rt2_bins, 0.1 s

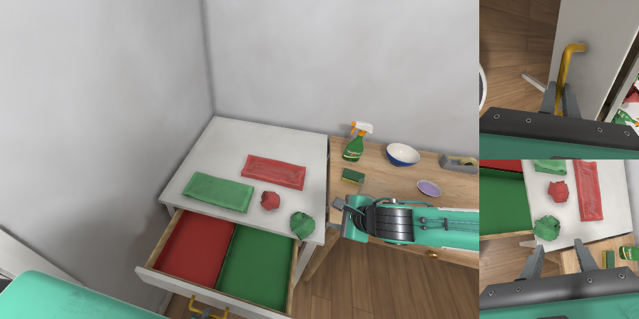R 565 -145 998, 50 38 -78, 84 -1 54, 50. L 280 180 675, 75 -1 -66, 66 0 75, 12. Base. Head 16 44. Camera 135 21 1586, 69 20 -70, 28 -96 0

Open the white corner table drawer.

0 128 128 128 128 128 128 139 126 128 128 128 128 128 255 128 128 128 128 128
